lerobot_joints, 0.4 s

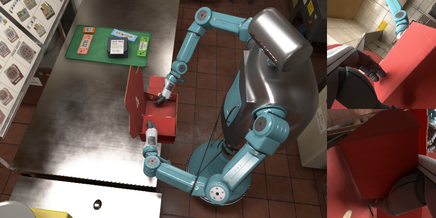R joints 78 40 -122 96 118 11 -87, 482 -100 870, 59 16 -79, -3 98 17, 0, tips 13 42 124, 22 53 126, 4 54 126. L joints 32 37 -34 79 118 -59 -94, 490 142 947, 24 -58 -78, -4 80 -60, 59, tips 15 -9 124, 21 -83 126, 4 -85 125. Torso joints 382. Base. Camera 407 751 2115, 2 -54 -84, -99 -11 4
{"right_j1.pos": 78.1, "right_j2.pos": 40.4, "right_j3.pos": -121.9, "right_j4.pos": 96.3, "right_j5.pos": 117.5, "right_j6.pos": 10.7, "right_j7.pos": -87.0, "right_grip.pos": 0, "right_thumb_x.pos": 13.5, "right_thumb_y.pos": 42.2, "right_thumb_z.pos": 123.7, "right_index_x.pos": 21.5, "right_index_y.pos": 52.8, "right_index_z.pos": 125.6, "right_middle_x.pos": 3.7, "right_middle_y.pos": 53.6, "right_middle_z.pos": 125.7, "left_j1.pos": 32.2, "left_j2.pos": 36.9, "left_j3.pos": -33.6, "left_j4.pos": 78.9, "left_j5.pos": 118.2, "left_j6.pos": -59.0, "left_j7.pos": -93.5, "left_grip.pos": 62, "left_thumb_x.pos": 15.2, "left_thumb_y.pos": -9.4, "left_thumb_z.pos": 124.4, "left_index_x.pos": 20.6, "left_index_y.pos": -82.7, "left_index_z.pos": 125.6, "left_middle_x.pos": 3.8, "left_middle_y.pos": -85.0, "left_middle_z.pos": 125.3, "t1.pos": 381.7, "forward.pos": 0.0, "left.pos": 0.0, "turn_left.pos": 0.0}

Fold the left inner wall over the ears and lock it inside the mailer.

{"right_j1.pos": 74.6, "right_j2.pos": 40.9, "right_j3.pos": -118.5, "right_j4.pos": 94.7, "right_j5.pos": 113.4, "right_j6.pos": 8.7, "right_j7.pos": -85.1, "right_grip.pos": 0, "right_thumb_x.pos": 18.2, "right_thumb_y.pos": 74.2, "right_thumb_z.pos": 107.7, "right_index_x.pos": 18.9, "right_index_y.pos": 30.7, "right_index_z.pos": 114.9, "right_middle_x.pos": 4.7, "right_middle_y.pos": 42.3, "right_middle_z.pos": 119.6, "left_j1.pos": 43.7, "left_j2.pos": 38.8, "left_j3.pos": -51.5, "left_j4.pos": 90.8, "left_j5.pos": 87.1, "left_j6.pos": -51.9, "left_j7.pos": -64.4, "left_grip.pos": 63, "left_thumb_x.pos": 15.3, "left_thumb_y.pos": -9.1, "left_thumb_z.pos": 124.4, "left_index_x.pos": 21.8, "left_index_y.pos": -86.5, "left_index_z.pos": 125.6, "left_middle_x.pos": 4.4, "left_middle_y.pos": -84.2, "left_middle_z.pos": 125.3, "t1.pos": 380.9, "forward.pos": -0.1, "left.pos": -0.1, "turn_left.pos": 0.0}
